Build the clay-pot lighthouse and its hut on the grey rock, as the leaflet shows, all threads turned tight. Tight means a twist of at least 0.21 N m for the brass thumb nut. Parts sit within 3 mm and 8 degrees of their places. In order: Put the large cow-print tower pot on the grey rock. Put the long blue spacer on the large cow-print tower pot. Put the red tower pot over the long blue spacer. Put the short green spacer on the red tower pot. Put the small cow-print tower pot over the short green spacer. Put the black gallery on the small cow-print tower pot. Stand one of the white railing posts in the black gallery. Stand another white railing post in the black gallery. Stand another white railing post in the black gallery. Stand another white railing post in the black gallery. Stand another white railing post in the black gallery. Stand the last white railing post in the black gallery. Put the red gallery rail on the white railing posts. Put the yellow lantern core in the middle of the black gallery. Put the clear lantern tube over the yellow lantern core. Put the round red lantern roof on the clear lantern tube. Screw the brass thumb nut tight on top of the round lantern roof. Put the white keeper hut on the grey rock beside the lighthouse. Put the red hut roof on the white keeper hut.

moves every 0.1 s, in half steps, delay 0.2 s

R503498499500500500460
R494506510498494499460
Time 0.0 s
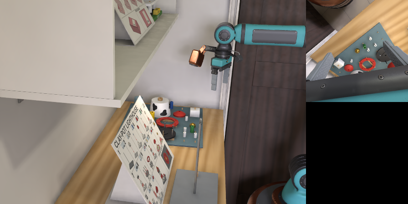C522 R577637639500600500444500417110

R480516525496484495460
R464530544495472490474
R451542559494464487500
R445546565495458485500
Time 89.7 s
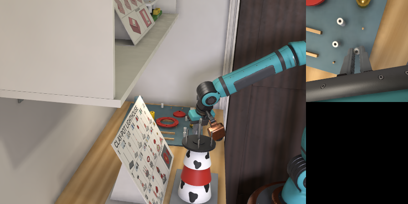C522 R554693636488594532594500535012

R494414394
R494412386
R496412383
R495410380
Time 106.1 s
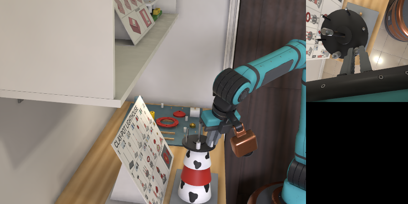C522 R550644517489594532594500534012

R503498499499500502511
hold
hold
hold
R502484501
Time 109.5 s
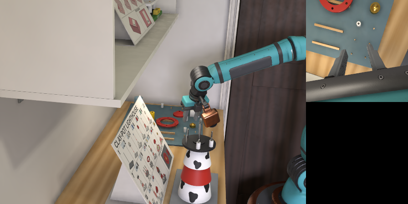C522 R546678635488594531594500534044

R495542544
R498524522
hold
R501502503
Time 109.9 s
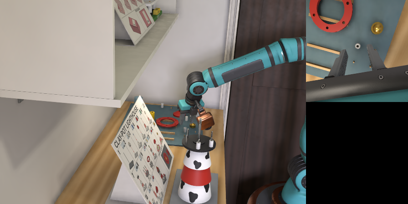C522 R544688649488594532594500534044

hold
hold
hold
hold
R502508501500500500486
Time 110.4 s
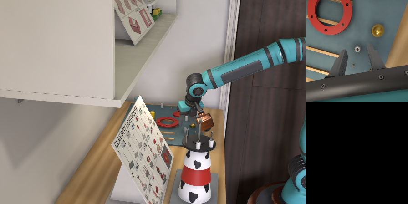C522 R543689650488594532594500534044

R502520501
R502530501
R501534498
R501530498
R503522499
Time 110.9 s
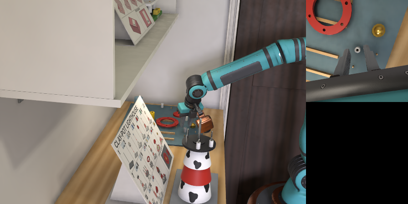C522 R543692650488594532594500534030

R502512501
hold
R502500501
R503498499500500500470
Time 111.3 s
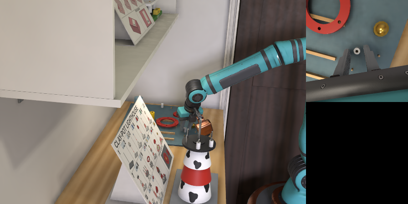C522 R543697650488594532594500534030

R503498499
hold
hold
R502494501
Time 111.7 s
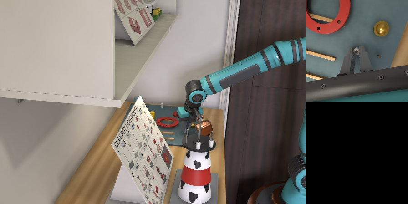C522 R543697650488594532594500534012

R502480501
R502462497
R502448480
R504440458
R503430429
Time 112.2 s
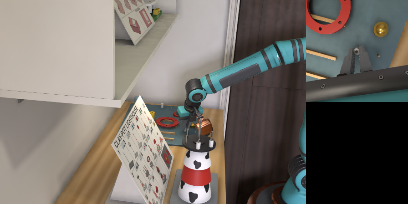C522 R543695650488594532594500534012

R504422404
R502416387
R503414378
R501416374
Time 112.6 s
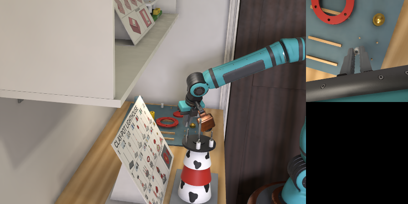C522 R543685641488594532594500534012

R499416373
R499416373
R499414373
R497414372
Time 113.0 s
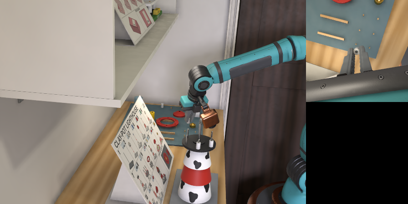C522 R543671621488594533594500534012

R495414373
R493414372
R490414373
R487414373
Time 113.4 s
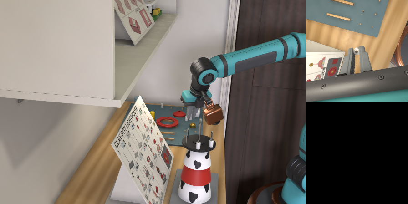C522 R543658601488594532594500534012

R485416374
R480418374
R478420373
R478424370
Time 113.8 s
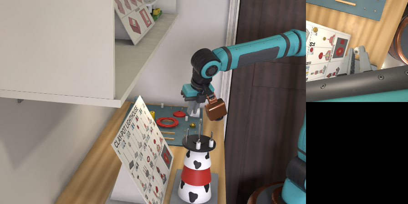C522 R540644581488594532594500534012

R477428367
R476438365
R474450361
R476470357
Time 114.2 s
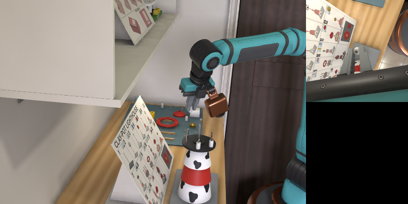C522 R537632560488594532594500534012

R478488354
R483510361
R488528376
R494538410
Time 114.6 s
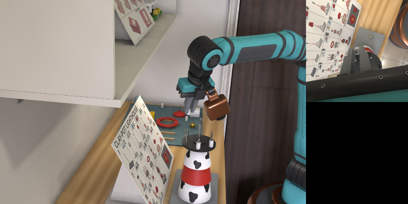C522 R532626538488594532594500534012

R496540444
R500528472
hold
hold
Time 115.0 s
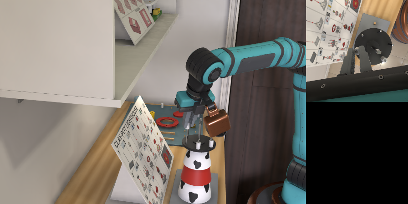C522 R530632521488594533594500534012

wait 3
R502498501
R500502500
R500506500
R503510499
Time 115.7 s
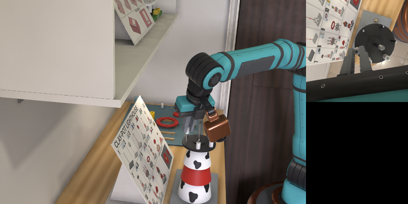C522 R530634520488594532594500534012

R503510499
R504510500
R502512501
R503512502
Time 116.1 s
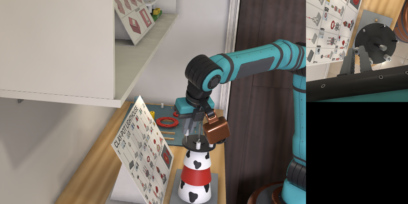C522 R530636520488594532594500534012

R503512502
R504512500
R504512500
R503512499
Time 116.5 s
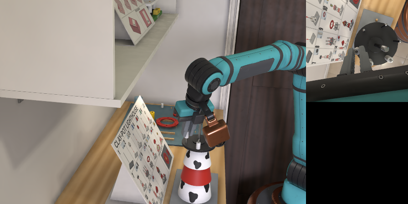C522 R530638520488594532594500534012

R502512501
R502512501
R503512502
R504510500
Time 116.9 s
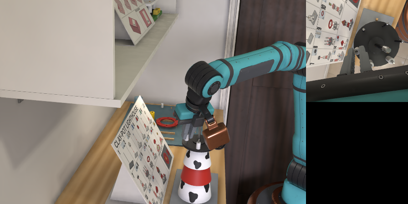C522 R530640520488594532594500534012

R504510500
R503510499
R502506501
hold
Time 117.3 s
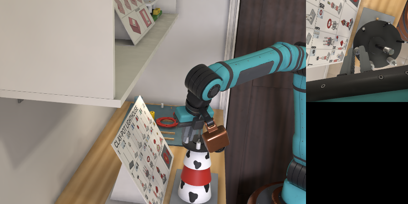C522 R530643520488594532594500534012

hold
hold
R504498500500500500511
hold
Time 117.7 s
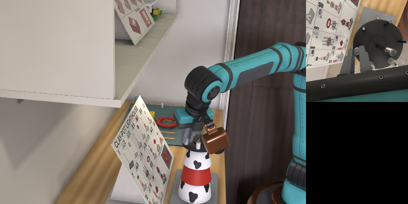C522 R530644520488594532594500534012

hold
R502496501
R502484501
R502460501
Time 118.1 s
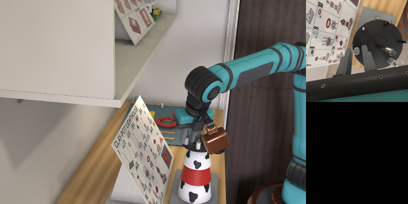C522 R530644520489594532594500534023

R502442504
R502436513
R500438535
R496440565
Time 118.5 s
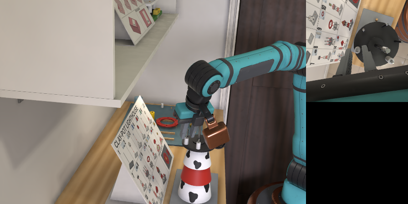C522 R530638520488594532594500534023

R493442596
R491448620
R490456637
R491468644
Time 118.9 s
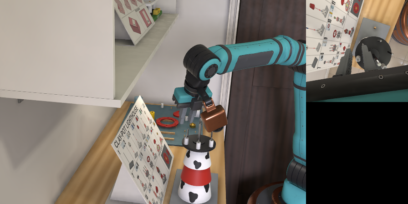C522 R529629530489594532594500534023

R491484646
R491504646
R491526644502500501521
R490548637
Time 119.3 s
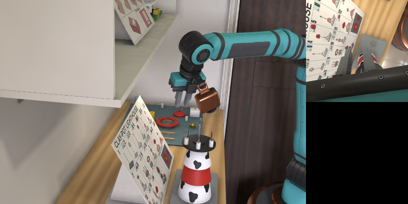C522 R527625553489594532594500534023

R490566629
R488580621
R486588617
R480592614
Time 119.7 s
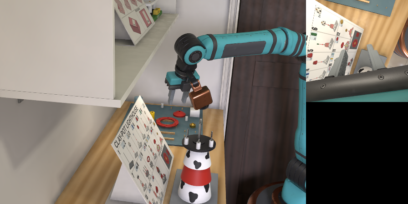C522 R525633575489594532594500534044

R474592613
R469588614
R465582617
R461578619
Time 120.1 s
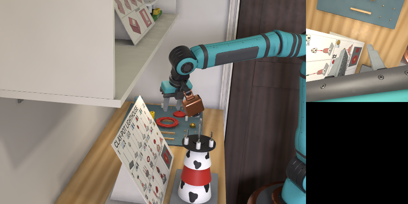C522 R521648593489594532594500534044

R457574621
R453570621
R452564623
R449562623
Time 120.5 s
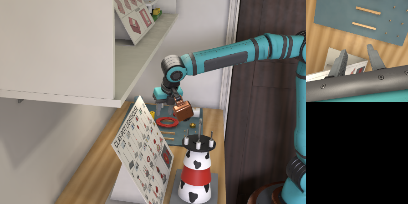C522 R514661612489594532594500534044

R445558626
R445556626
R444556625
R444556625
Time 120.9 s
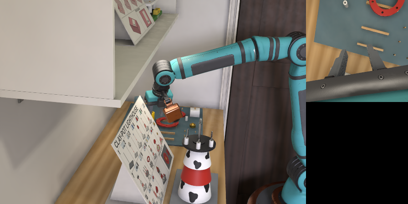C522 R505671632489594532594500534044

R446556621
R447556615
R457552595
R469548568
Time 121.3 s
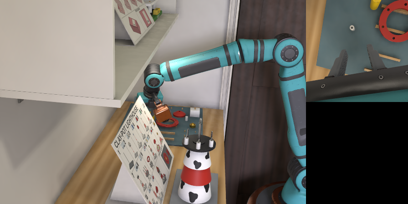C522 R496681651489594532594500534044

R482534541
R493520519
hold
hold
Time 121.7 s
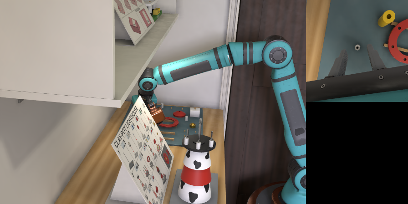C522 R491689662489594532594500534044

hold
hold
R502508501499500502486
R502518501
R502530501
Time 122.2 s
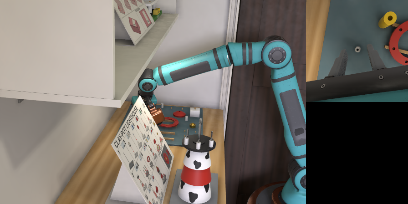C522 R491689663488594532594500534044

R503534499
R503530499
R503522499
R503512499
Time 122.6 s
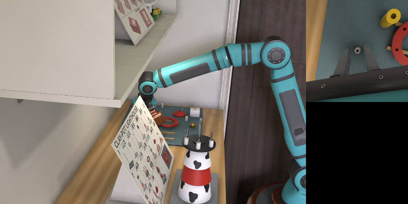C522 R491694663488594532594500534030

hold
hold
hold
R502496501500500500470
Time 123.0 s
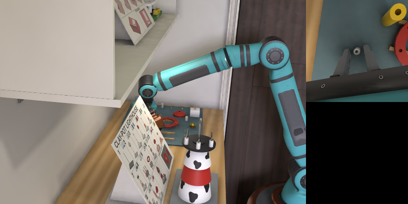C522 R491697663488594532594501534030

hold
hold
hold
R502488501
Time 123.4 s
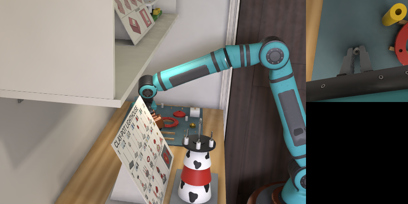C522 R491697663488594532594500534012

R503470499
R508454491
R515448474
R528444449
R543440421
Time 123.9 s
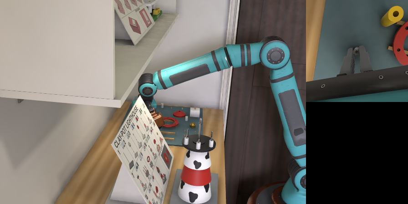C522 R491694662488594532594500534012

R554432399
R561430387
R564430382
R565432380
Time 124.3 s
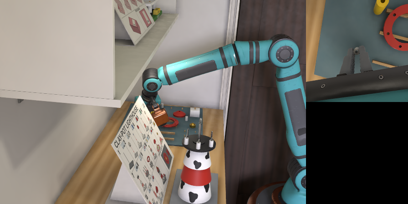C522 R496685652488594532594501534012

R565432380
R565432380
R566434379
R566434379
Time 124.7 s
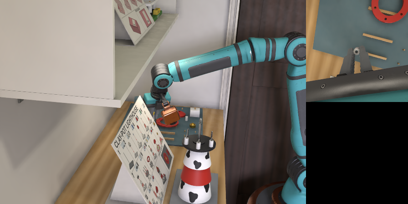C522 R506674633488594533594501534012

R566432379
R566432379
R565430380
R565430380
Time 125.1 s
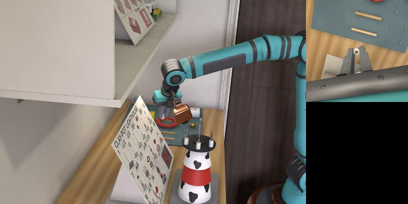C522 R516664614488594533594501534012

R565430380
R565430380
R561430378
R561432376
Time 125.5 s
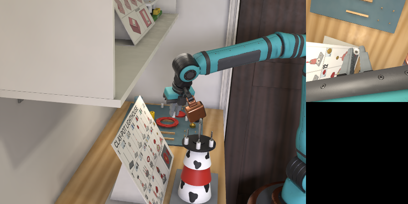C522 R526653594488594533594501534012

R558440372
R556446368
R553452366
R550456362
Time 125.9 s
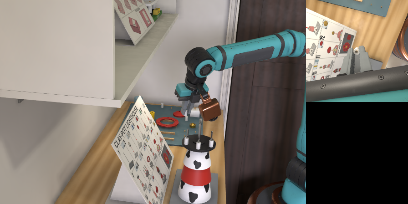C522 R535642575488594532594501534012

R549460359
R549464359
R547470363
R543480374
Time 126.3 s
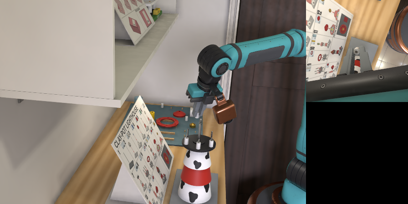C522 R543635553488594533594501534012

R536494398
R526506429
R515514460
hold
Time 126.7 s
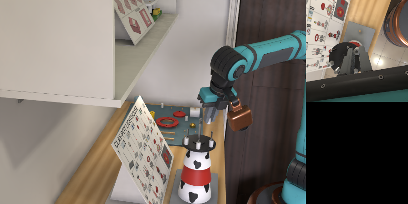C522 R550632533488594532594501534012

R504504493
hold
hold
hold
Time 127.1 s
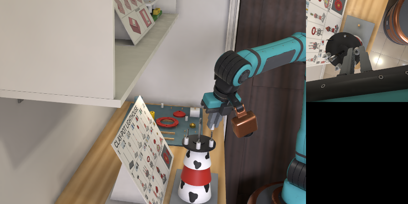C522 R552634528488594532594500534012

hold
R504498500
R506500501
R506504501
R504508500
R503510499498500499500
R503512499
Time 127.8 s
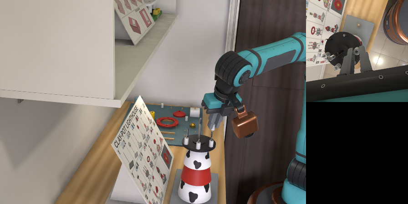C522 R552634528488594532594500534012

R502512501
R502512501
R502512501
R502512501
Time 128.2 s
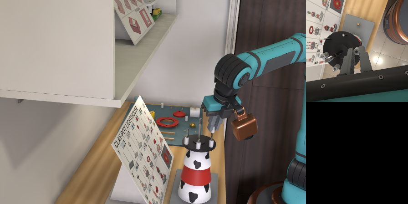C522 R552637528488594532594500534012

R502512501
R502512501
R502512501
R503512499
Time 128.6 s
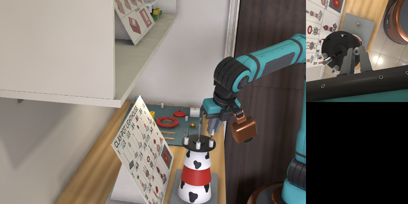C522 R552639528488594531594500534012

R503512499
R503512499
R502512501
R503510502
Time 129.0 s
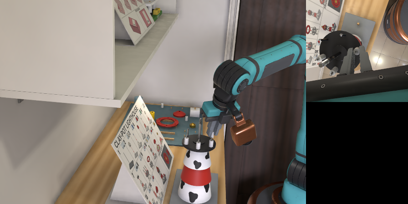C522 R552641528489594532594500534012

R503506502
hold
hold
hold
